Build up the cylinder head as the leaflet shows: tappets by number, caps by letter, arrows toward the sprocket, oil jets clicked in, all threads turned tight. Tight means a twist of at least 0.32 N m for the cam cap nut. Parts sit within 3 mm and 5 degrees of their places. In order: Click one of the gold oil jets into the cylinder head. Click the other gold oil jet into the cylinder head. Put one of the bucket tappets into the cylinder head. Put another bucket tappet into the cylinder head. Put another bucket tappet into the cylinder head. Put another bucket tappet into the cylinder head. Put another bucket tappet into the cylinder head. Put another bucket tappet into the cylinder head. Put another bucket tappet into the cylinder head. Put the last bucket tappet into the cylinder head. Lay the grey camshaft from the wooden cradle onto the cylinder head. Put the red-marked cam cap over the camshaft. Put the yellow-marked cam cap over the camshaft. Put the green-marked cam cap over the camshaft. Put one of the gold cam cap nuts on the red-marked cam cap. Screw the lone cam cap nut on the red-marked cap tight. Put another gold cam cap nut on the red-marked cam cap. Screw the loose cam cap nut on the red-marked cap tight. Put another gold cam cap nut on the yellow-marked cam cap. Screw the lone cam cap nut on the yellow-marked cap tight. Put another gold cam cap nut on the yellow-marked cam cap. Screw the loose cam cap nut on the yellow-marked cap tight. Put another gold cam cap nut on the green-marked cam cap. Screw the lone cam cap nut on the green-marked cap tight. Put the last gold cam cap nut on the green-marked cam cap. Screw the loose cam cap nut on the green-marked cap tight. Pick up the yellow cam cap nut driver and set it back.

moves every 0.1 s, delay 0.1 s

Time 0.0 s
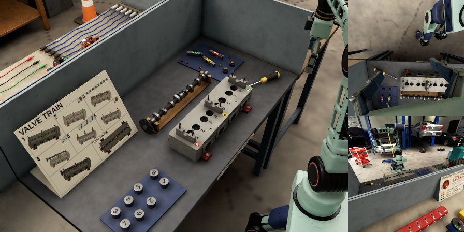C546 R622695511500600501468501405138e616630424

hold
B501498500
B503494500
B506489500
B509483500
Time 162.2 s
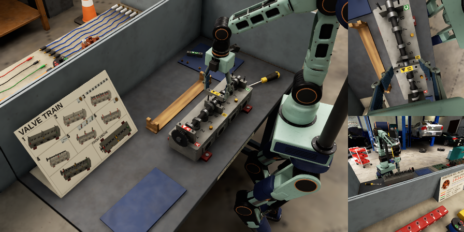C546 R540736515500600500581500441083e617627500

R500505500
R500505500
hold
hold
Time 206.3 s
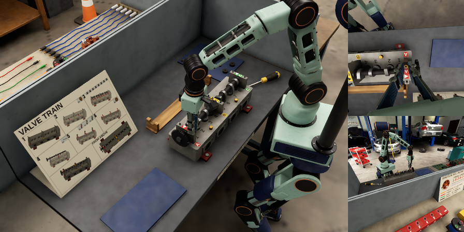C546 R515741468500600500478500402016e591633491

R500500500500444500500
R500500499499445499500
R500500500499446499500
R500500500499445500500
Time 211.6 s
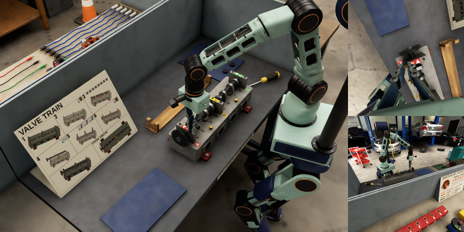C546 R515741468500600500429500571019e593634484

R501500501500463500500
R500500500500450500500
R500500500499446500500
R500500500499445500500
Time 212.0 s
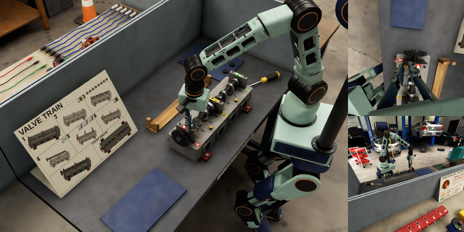C546 R515741468500600500400500501015e592633486

R500500500500445500500
R500500500500445500500
R500500500499445500500
R500500500499446500500
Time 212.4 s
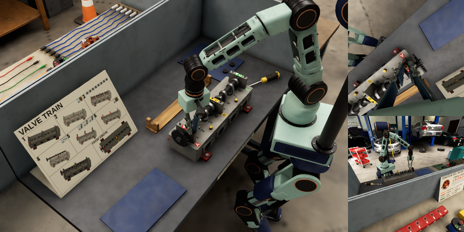C546 R515741468500600500426500433015e592633489

R500500500499445500500
R500500500500446500500
R500500500500446500500
R500500500499446500500
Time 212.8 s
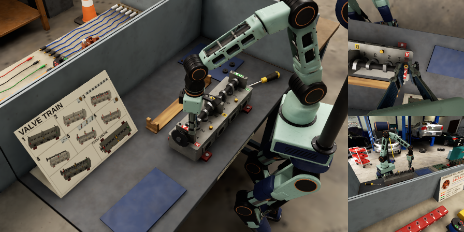C546 R515741468500600500500500400015e591633491

R500500500499446499500
R500500500500445500500
R500500500500445500500
R500500500500444500500
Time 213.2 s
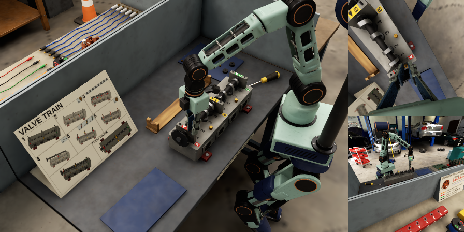C546 R515741468500600500581500441015e590633494

R500500500499446500500
R500500500499446500500
R500500500499446500500e499500502
R500500500500444500500
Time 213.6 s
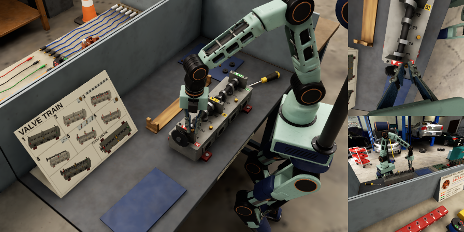C546 R515741468500600500599500510015e589633496

R500500500500446500500
R500500500499446500500
R500500500499445500500
R500500500500449500500
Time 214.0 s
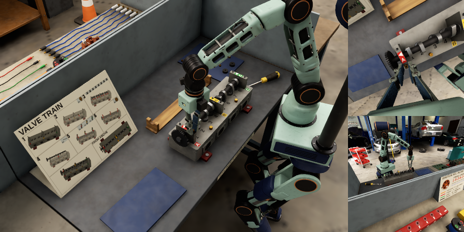C546 R515741468500600500559500580015e589634499

R500500500500468500500
hold
hold
R500500500500500500484
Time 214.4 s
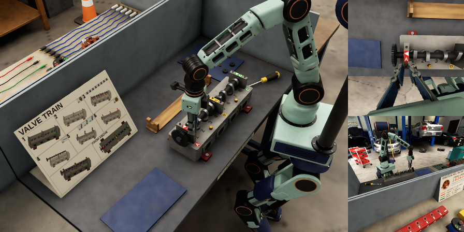C546 R515741468500600500534500594015e588634500

hold
hold
hold
hold
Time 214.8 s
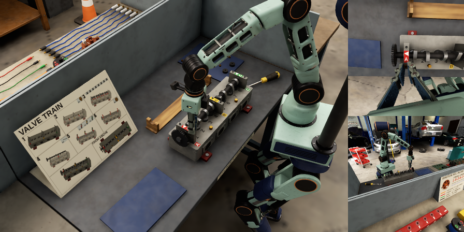C546 R515741468500600500534500594010e588634500

hold
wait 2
R500500500500523500500
R500500500500546500500
R500500500500554500500
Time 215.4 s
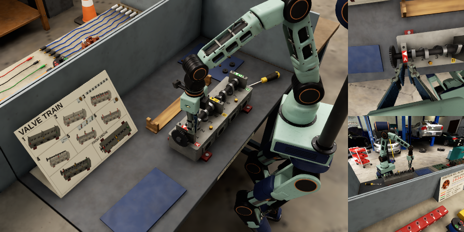C546 R515741468500600500564500577010e588634498

R500500500501555500500
R500500499501555500500
R500500499501555500500
R500500499501555500500
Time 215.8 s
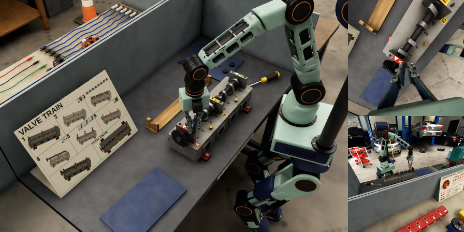C546 R516741468500600500600500503010e589633496

R500500499500554500500
R499500499500554500500
R499500499501554500500
R499500500501555500500
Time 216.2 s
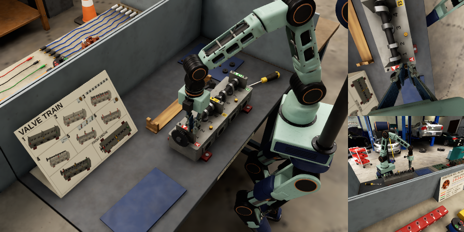C546 R516741468501600500569500428010e590633493

R499500500500554501500
R499500500501555501500
R499500500501556500500
R499500500501554500500
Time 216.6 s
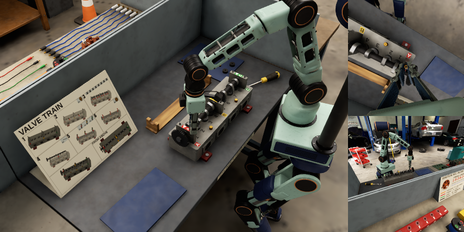C546 R516741468501600500494500400010e591633491

R499500500501555501500
R499500500501554501500
R499500501500555500500
R499500501500554500500
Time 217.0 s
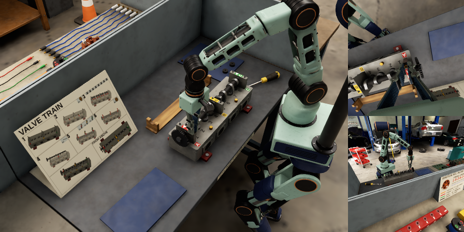C546 R516742468500600500421500439010e591633489

R499500501501554500500
R499500501501555500500
R499500501501555500500
R500499501501554500500
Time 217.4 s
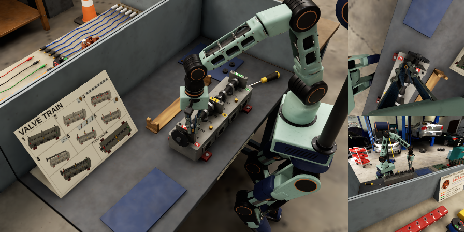C546 R516742468501600499401501517010e592633486

R500499501502551500500
R500499501501532500500
hold
R500499501500502501500
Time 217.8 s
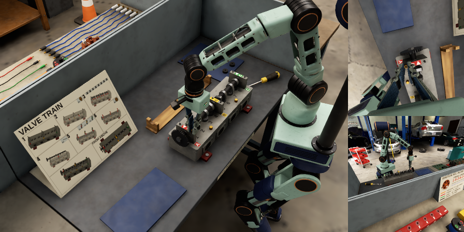C546 R515742468500600499421501562010e592633485

hold
hold
R500499501501499500510
R500499501501499500505
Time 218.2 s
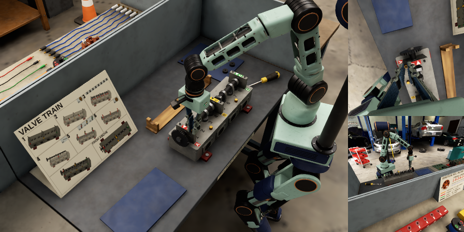C546 R516742468500600500421500562011e593633485

hold
hold
R500501499500498500500
R500501499500488500500
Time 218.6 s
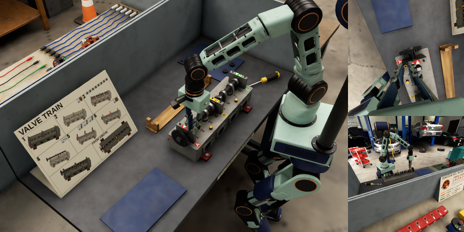C546 R515741468500600500421500561016e593633485

R500500500500476500500
R500500500499462500500
R500500500499451499500
R500500500500446500500
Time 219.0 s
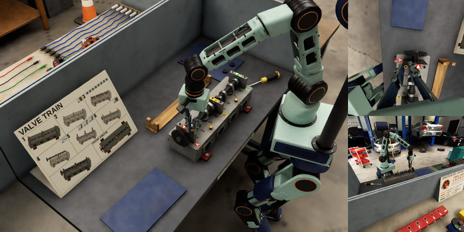C546 R515741468500600500401500511015e592633487

R500500500499449500500
R501500500499467500500
R500500501500489500500
hold
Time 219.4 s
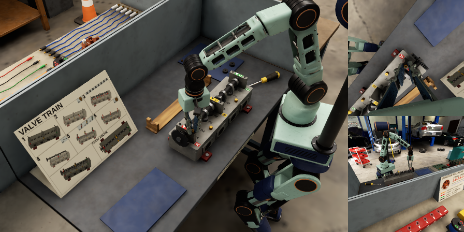C546 R516742468500600500407500462016e592633488

R500500500500501500484
hold
R500500500500500500500
hold
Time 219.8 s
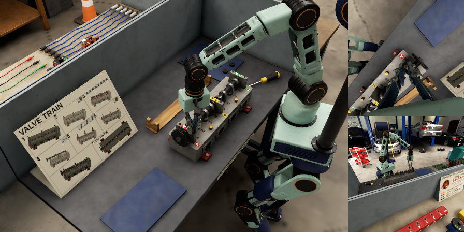C546 R516742468500600500407500463011e592633488

hold
hold
R500500500500512500500
R500500500500525500500
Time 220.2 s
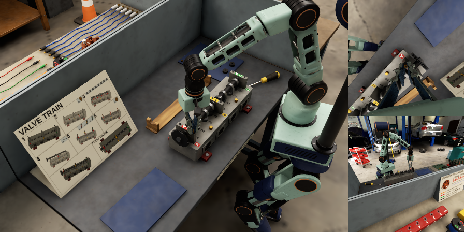C546 R516742468500600500405500470010e592633488

R500500500501538500500
R500500500501550500500
R500500499501554500500
R499499499500550500500
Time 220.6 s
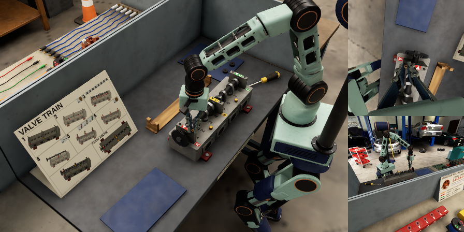C546 R516742468500600500407500537010e592633486

R499499500500532500500e502501493
hold
R500500500501502501500
hold
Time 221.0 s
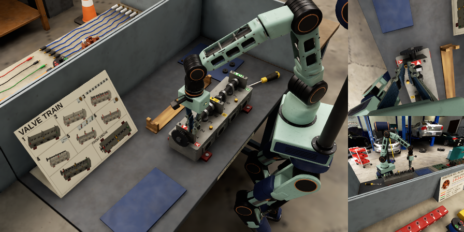C546 R516742468500600500421500561010e593634484

R500500500500500500500
hold
hold
R500500500500500500511
hold
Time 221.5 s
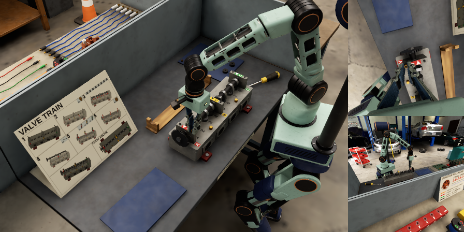C546 R516742468500600500421500561010e593634484

hold
R500500500
hold
hold
R500491500
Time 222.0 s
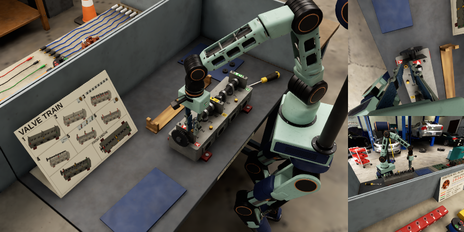C546 R515741468500600500421500561021e593634484

R500481501
R500472507500496500500
R501469516500491500500
R502478532500484500500
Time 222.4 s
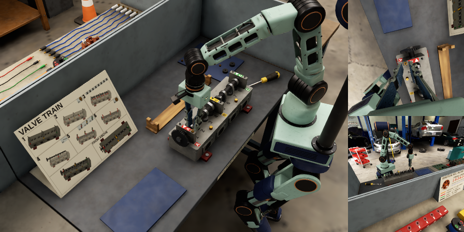C546 R515732470500600500418500558021e597632487

R504494545500477499500
R504505551499473499500
R504510551499473500500
R504512552500473500500
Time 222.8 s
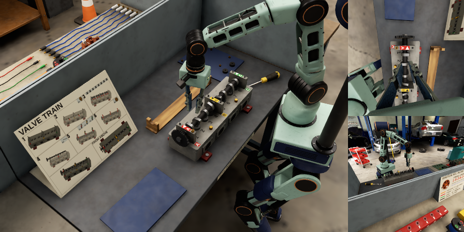C546 R516730490500600499404500526021e599630493

R504512552501472500500
R504512551500472500500
R505512551500472500500
R505512551500472501500
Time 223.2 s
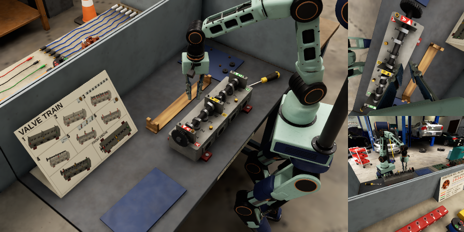C546 R518735513500600499401500485021e596631498

R507512550500472501500
R509512550501472500500
R510512549501472500500
R512512548500471500500
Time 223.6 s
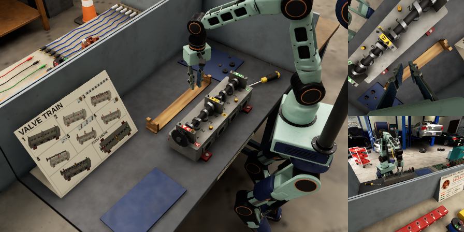C546 R520741535500600499416500445021e592633504

R514513549500470500500
R515512549501471501500
R517512547501471501500
R520513547500470500500
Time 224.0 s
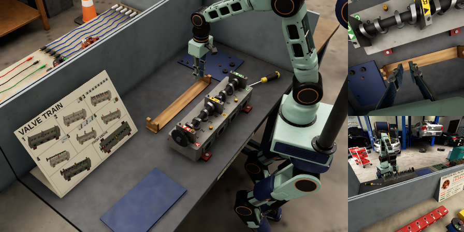C546 R526746557500600500448500414021e588635513

R521513546500470500500
R522513546500470501500
R524512544501471501500
R524512543501471500500
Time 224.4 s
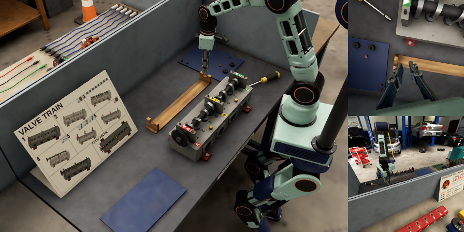C546 R535752578500600499491499400021e587639525

R525512544501470500500
R526513544500470501500
R527513544500470501500e503512528
R526513543501471500500
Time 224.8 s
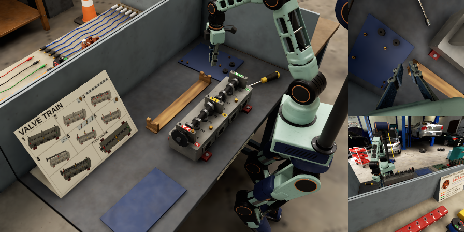C546 R548758600500600499541499409021e588643537

R524514541501472500500
R518519530501480501500
R512524519501487501500
R504521508
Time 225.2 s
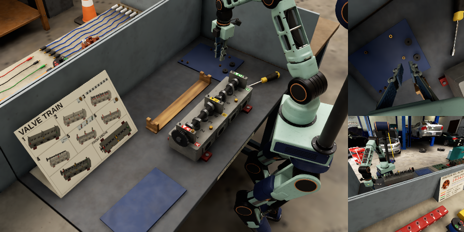C546 R555765613500600499566500425021e589650549

R501514502
hold
R500501500500500500500
hold
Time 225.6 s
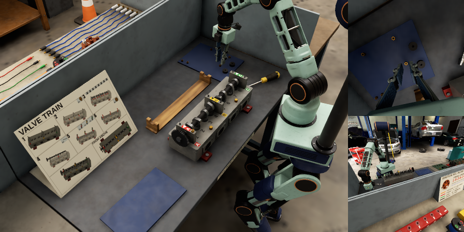C546 R556770615500600500568500427021e589651550

hold
hold
hold
hold
R500507500500499500500
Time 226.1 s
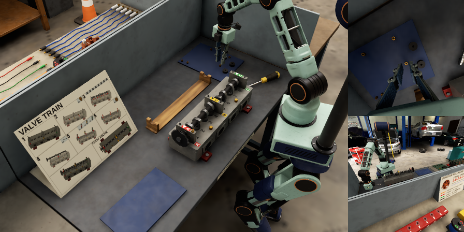C546 R556770615500600500568500427021e589651550

R501513500
R501514500500499500500
R500510500
R500505500500499500500
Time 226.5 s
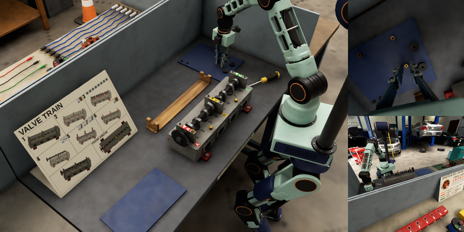C546 R556776615500600500569500428021e588653552

R500502500
hold
R500500500500500500479
hold
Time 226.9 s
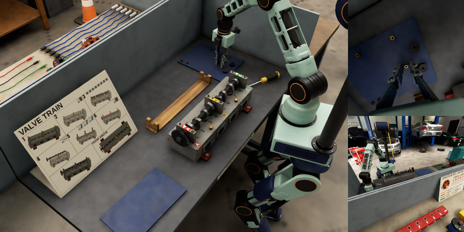C546 R556776615500600500570500428020e588654553

hold
hold
hold
hold
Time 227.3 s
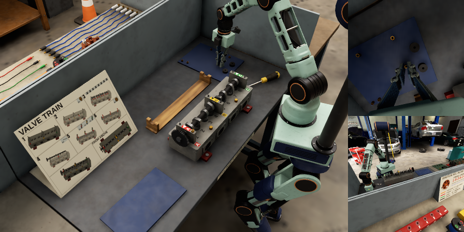C546 R556776615500600500570500428009e588654553

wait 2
R500490499
R498480496500498500500
R493475483500493500500
R488477470500487500500
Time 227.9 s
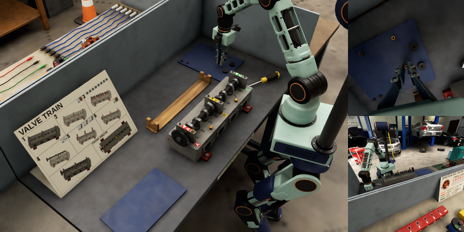C546 R555770613500600500572500430009e589649548

R484480461500482499500
R482484456500480499500
R481486454499479500500
R481486453499479500500
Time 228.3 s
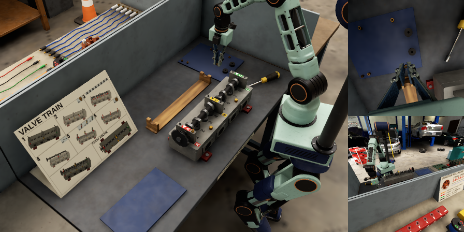C546 R548762595500600501588500453009e592641536

R482487454499479500500
R481487454499479500500
R481487454499479500500
R481487454499479500500
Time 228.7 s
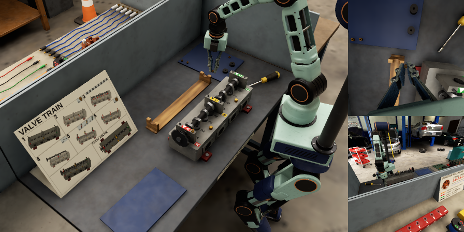C546 R541756574500600501599500483009e596635526

R481486454499479500500
R481486453499479500500
R481487454499480500500
R480487454499479500500
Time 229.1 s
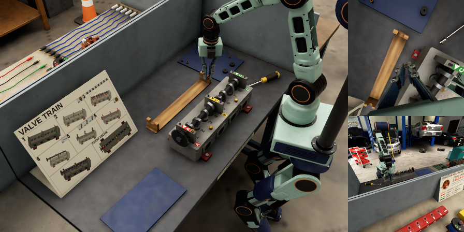C546 R533750553500600501599500515009e598632518

R481487455499479500500
R481487455499479500500
R482487454500480500500
R481487454500479500500
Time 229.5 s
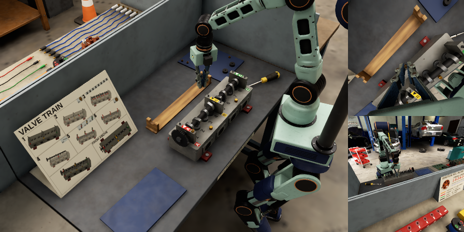C546 R525744533500600500589500546009e599631512

R481486455499479500500
R480487455499479500500
R481487454499480500500
R481487453499479500500
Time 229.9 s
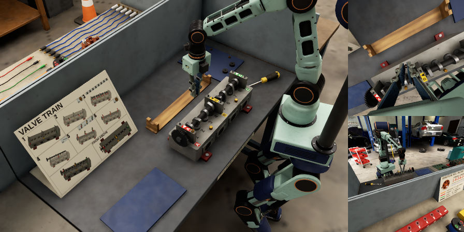C546 R517738512500600501569499572009e596632509

R481487454499479501500
R481487455499480501500
R481488455499480500500
R481490456499480500500
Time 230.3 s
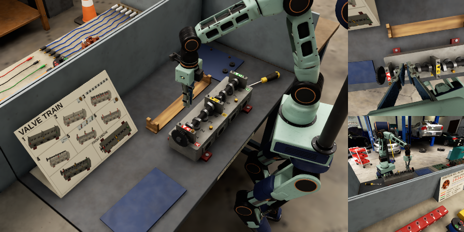C546 R509732491500600500543500590009e589634507

R486501467500485500500
R492513479500490500500
R496516490
R499512497499499501500
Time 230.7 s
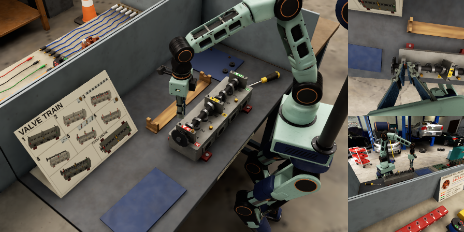C546 R504734478501600501524499597009e582637506

R500506500
hold
hold
hold
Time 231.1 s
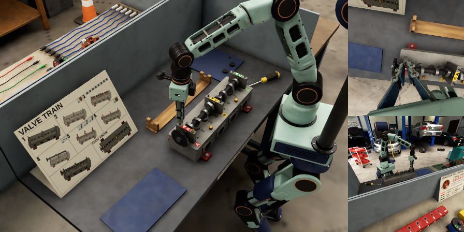C546 R504736478500600500524500597009e582637506

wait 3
R499504500e498500496
R498507499
R498507498
R499506500
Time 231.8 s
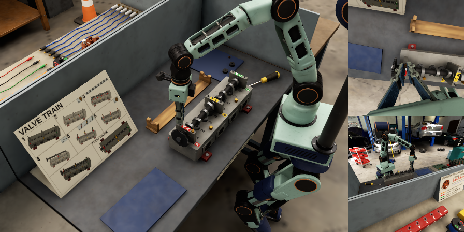C546 R503738477500600500524500597009e581638505

R500505500
R500504500
hold
hold
